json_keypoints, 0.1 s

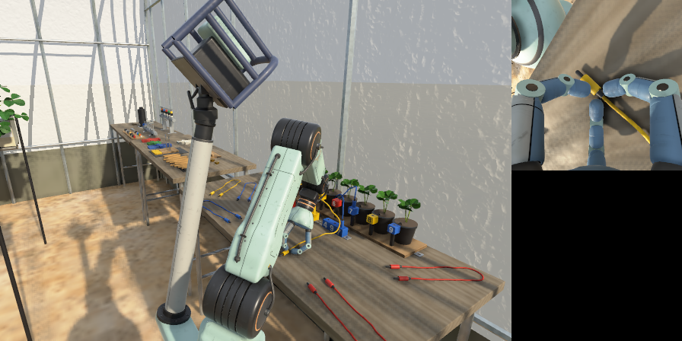R 275 223 8, -56 -15 -82, 79 21 -58, 18, tips 0 -17 133, 15 8 133, -15 8 133. Base. Camera -275 -479 561, 50 81 -30, 85 -52 -1
{"arm": {"points": [342.4, 240.2, 105.6, 260.5, 218.8, 18.5, 290.1, 226.8, -3.2], "thumb": [0.0, -16.7, 132.6], "index": [14.9, 8.3, 132.6], "middle": [-14.6, 7.9, 132.8]}, "base": [0.0, 0.0, 0.000]}

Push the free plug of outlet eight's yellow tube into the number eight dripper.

{"arm": {"points": [342.1, 240.5, 103.6, 263.1, 220.0, 14.3, 286.5, 226.3, -2.9], "thumb": [0.0, -12.3, 132.6], "index": [11.0, 6.3, 132.5], "middle": [-9.7, 5.9, 132.8]}}
